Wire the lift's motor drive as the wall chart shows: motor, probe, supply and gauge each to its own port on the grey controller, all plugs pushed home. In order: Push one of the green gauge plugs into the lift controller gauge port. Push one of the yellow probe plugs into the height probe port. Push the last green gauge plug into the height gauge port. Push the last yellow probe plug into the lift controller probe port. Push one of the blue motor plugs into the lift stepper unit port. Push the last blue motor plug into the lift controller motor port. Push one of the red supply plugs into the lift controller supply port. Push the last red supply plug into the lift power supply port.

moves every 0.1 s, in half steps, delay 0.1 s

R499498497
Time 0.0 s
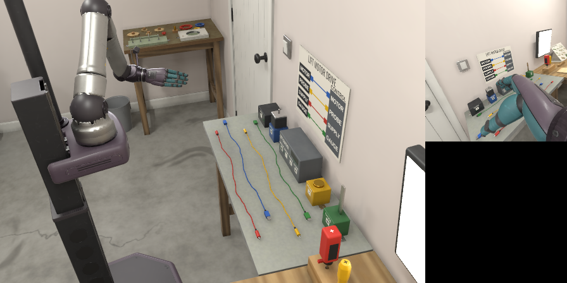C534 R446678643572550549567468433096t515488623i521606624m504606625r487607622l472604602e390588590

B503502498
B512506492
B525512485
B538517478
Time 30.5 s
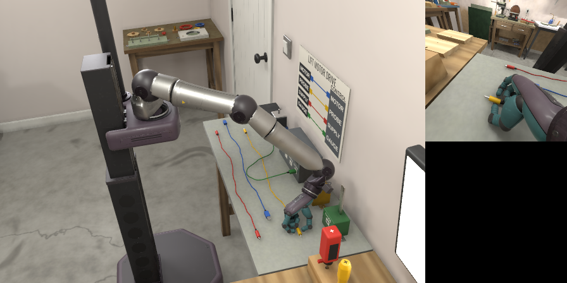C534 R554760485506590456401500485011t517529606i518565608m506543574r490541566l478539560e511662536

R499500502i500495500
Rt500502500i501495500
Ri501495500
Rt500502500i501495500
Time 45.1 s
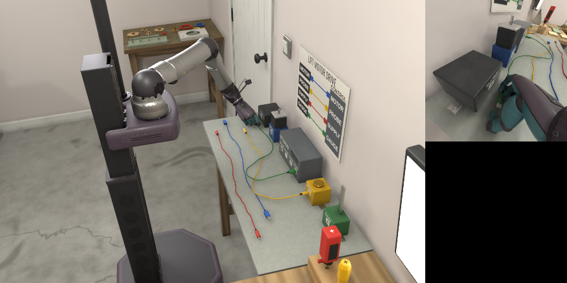C534 R533760670541589518540500408030t516516607i516578608m506543574r490540566l478539559e479645635

R457498479500448500500
R459496480500450500500t501505500i501495500
R470490484500452500500i501490500
R484484487500452500500t501505500i501495500
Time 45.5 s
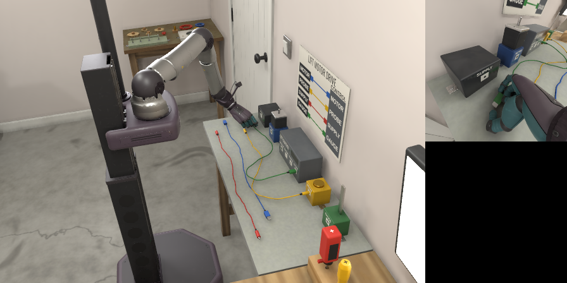C534 R526760667535589529564500423028t516517607i516577608m506543574r490540566l478539559e475635637

R496480491500452500500i501495500
R500482491500454500500t500501499i501496499
R502486492500454500500t500509497i502488495m500500498r500500498l501500498
R502488492500454500500t501518494i503482491m500500497r500500497
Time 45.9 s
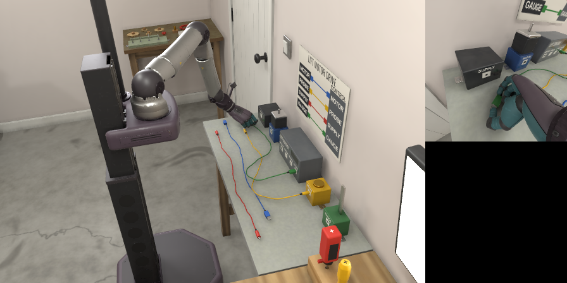C534 R524757666525589538584500445021t517521607i517569608m506543574r490540566l478539559e471628637

R503492490500452500500t502520493i503483491m500500497r500500497l501500497
R505494491500452500500i503482492m500500497r500500497
R504494493500452500500t502518492i503484493m500500497r500500497l501500498
R504496493500454500500t502517493i503485494m500500497r500500497l500500498
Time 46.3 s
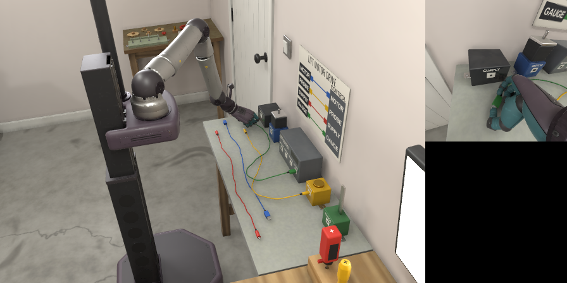C534 R525756666515589543595500468020t517521608i517568607m506543570r490540562l479539556e474626635

R501496494500454500500t501515494i502486494m500500497r500500497l500500498
R503498495500452500500t501513495i501487495m500500497l500501498
R501498494500452500500t501512495i501488495m500500497r500501497l500501498
R503498495502452501500t501511496i502489496m500500497l500501498
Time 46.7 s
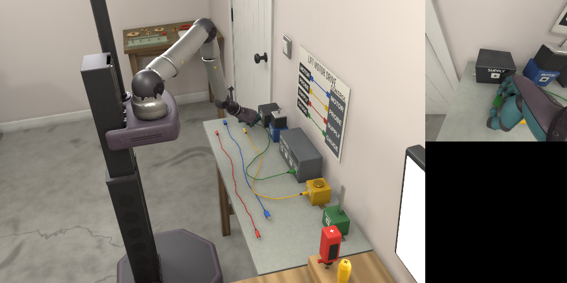C534 R525756665505590544599500490020t517522608i517569608m506543566r490540559l479539554e481625630

R503496495502454501500t501510496m500501498
R503496495502458501500i502490496r500501499l500501499
R503498495500470500500t501509496m500501499
R500498496l500501499
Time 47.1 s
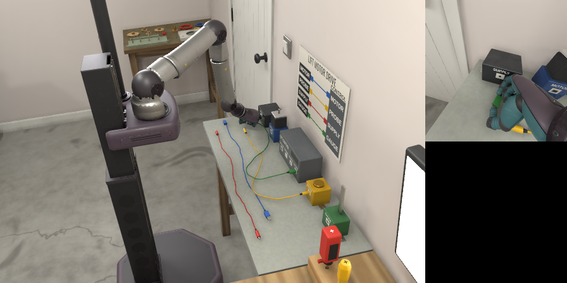C534 R525756664492590544599500517020t517522608i517569608m506544563r490542557l478541551e492625619

Rt500509496r499501499
Ri501491496
hold
Ri501491497
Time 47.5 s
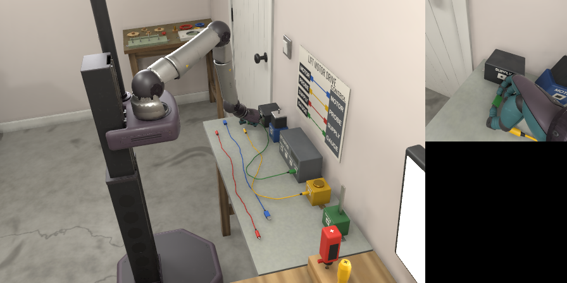C534 R525756664490590543598500522020t517522607i517569608m506545563r490542556l478542551e493625618

R498496499t500506498i501493498e494500506
R498488499500506500500t500502499i500497499
R496480503502512501500t500499500i500501500
R494476506502522501500t500496500i500503500
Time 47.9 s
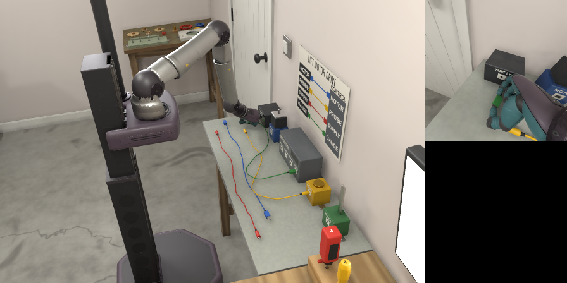C534 R525755664491590544598500519021t517522608i517569608m506545563r490543556l478542551e491624620

R493480510501530498500t499494500i499505500
R491486513500536500500t499493501i499508500m500499505r500500503l500498504
R490490515500540500500t499497499i499506499m500499506r500499504l500499503
R491494516500540500500t500500499m500500506r500498507l501498506
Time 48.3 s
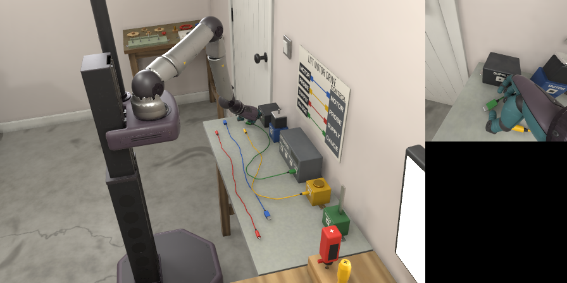C534 R524752666498589545600500505030t516515608i516576608m506544566r490542558l478540553e486622624

R491500513500538500500t500501499m500500506l501500503
R492506511501532498500m500500505r500501503l500500503
R492510507501524498500r500500502l500500502
Rm500500502r500500502
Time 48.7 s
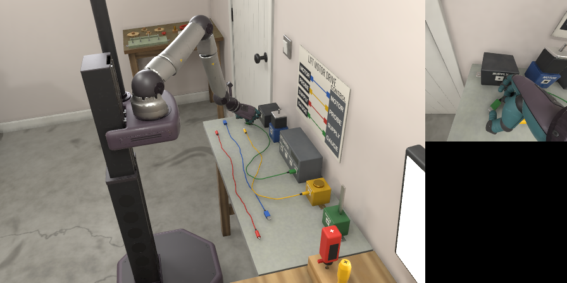C534 R524753669507589545599500484030t516516607i516578607m506544573r490541564l478540558e474623634

R498504499500508500500
Rr500499501l501500501
hold
hold
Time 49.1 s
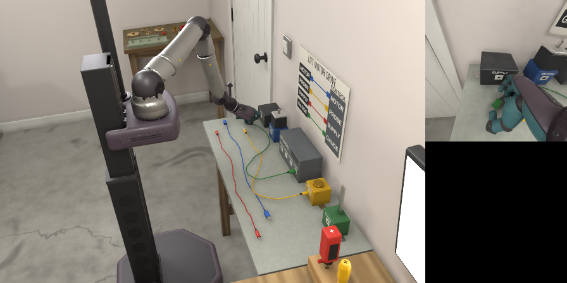C534 R524753669509589545598500480030t516516607i516578607m506544574r490540566l479539559e473624635

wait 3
R499498497
hold
hold
R500492496500492500500t500505499i500495500
R498488495500484500500
R498486495500474500500t500505499i500495500
R497490494500464500500t501503500i501495500
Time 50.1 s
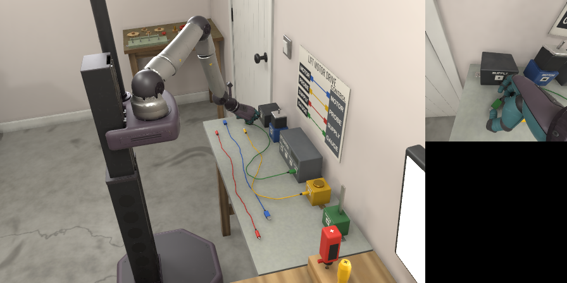C534 R524753669507589545599500485024t516520606i516574607m506544574r490540566l479539559e475623633

R498494495500458500500
R499498493500454500500t500502500
R499500493500452500500i500499500
R501500494500450500500t500500501
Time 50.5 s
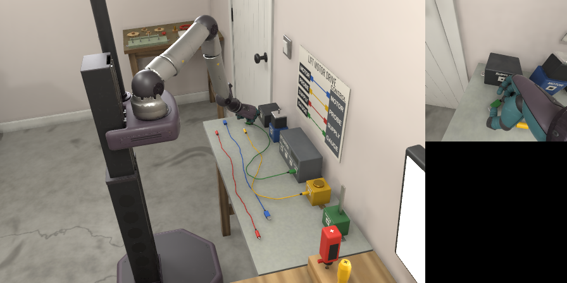C534 R523752668497590544600500507019t517523606i517569607m506544574r490540566l479539559e485622625

R503502495500450500500t500502500i500496499m500500499r500500499
R503502495500450500500i500499500m499500500r500501500e566512433
R505502496502450501500t500504499i500497499m500500499
R505500496502452501500t501501500i500502501m500500501r500500501
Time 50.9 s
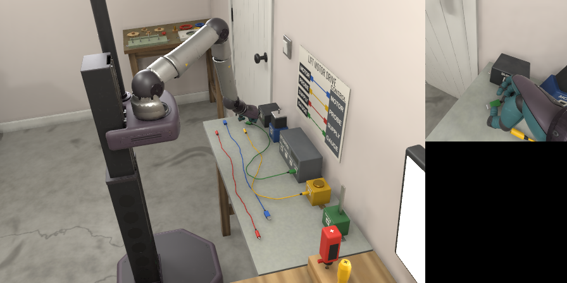C534 R523753668487590542595500530016t517524606i517567607m506544574r490540565l479539559e493622617

R506502497500452500500
R507504495500456500500
R506504497500462500500t500499500
R506504497501472498500
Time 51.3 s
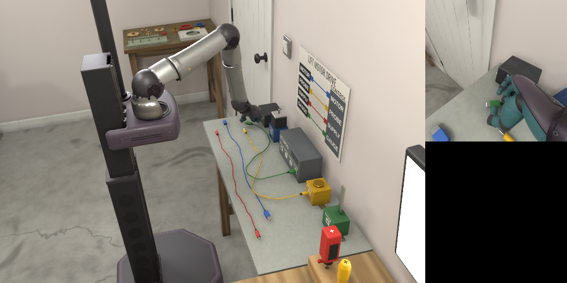C534 R524753667475590536583500556016t518526606i517569608m506544575r490540566l479540559e504626602

R502504496501482498500
hold
R499500497
hold
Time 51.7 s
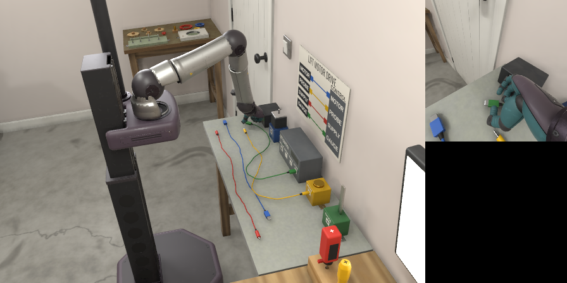C534 R524754667472590534577500564016t517525606i517569608m506544575r490540566l479540559e507628597

hold
hold
R501506498501498503500
R500516500
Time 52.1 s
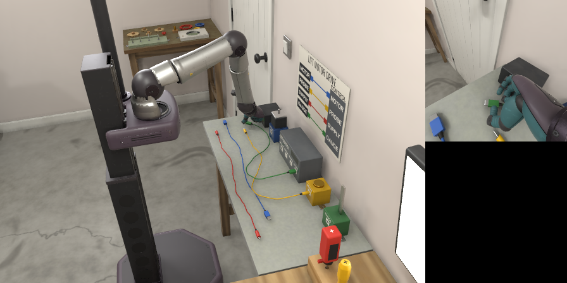C534 R524754667472590534576500565016t517525606i517569608m506544575r490540566l479540559e507628597

R501524498
R501528498
R500524500
R501518498
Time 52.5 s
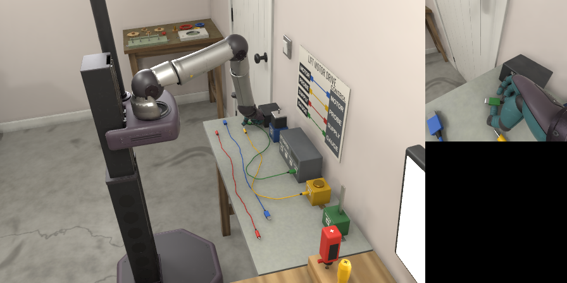C534 R524759667471590534576500565016t517525606i517569608m506544575r490540566l479540559e508633597

R501510498
R501504498
Rr500500499
Rt500505500i500495500
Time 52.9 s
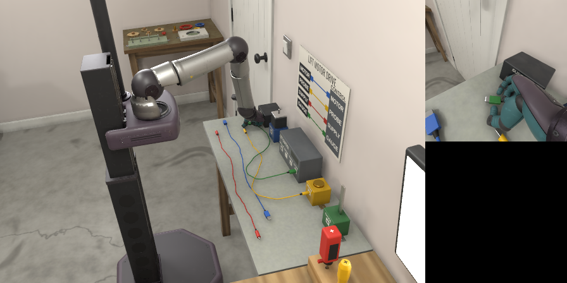C534 R524760667472590534576500565016t517525606i517569608m506544575r490540566l479540559e508634597

hold
R501500498i500495500
Ri501495500
Rt500501500i501495500
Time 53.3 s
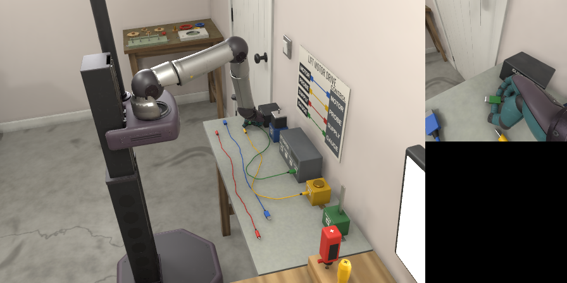C534 R524760667472590534576500565009t518530606i518564608m506544575r490540566l479539559e508634598

Rt500502500i501495500
Rt500501500i500499499
Rt500506497i501493496m500500498r500500499l500500499
Rt501514493i502486491m500500497r500500497l500500497
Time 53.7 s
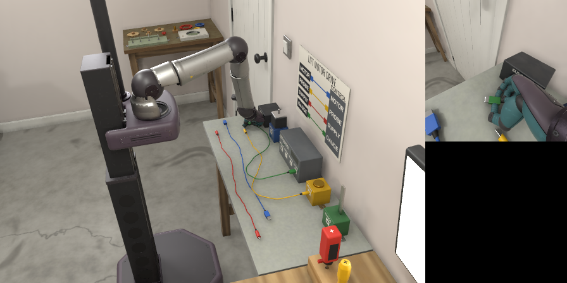C534 R524760667472590534576499565007t518531606i518561608m506544575r490540566l479540559e508634598

Rt502520489i504481488m500500497
Rm500500497r500500497l501500498
Rt502521488i505480487m500500497r500500497l501501498
Rm500500497l501501498
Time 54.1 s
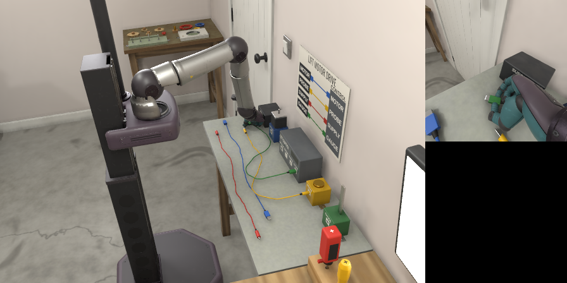C534 R524760667472590534576499565005t518532606i518560608m506544570r490540562l479540556e508634598

Rm500500497r500500497l500500498
Rm500500497l500500498
Rm500500497r500501497l500500498
hold
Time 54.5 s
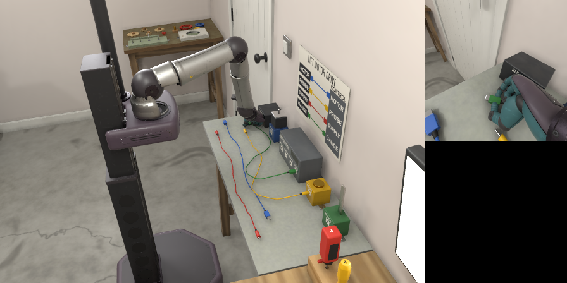C534 R525760667472590534576499565005t518532607i518560608m506544566r490541558l479540553e508634598

R499496497m500500497r500501498l500501498
R499484493501502503500
R501466482501510503500
R503450452501522503500m500501499r500501499e482436504
R507440420499534502500
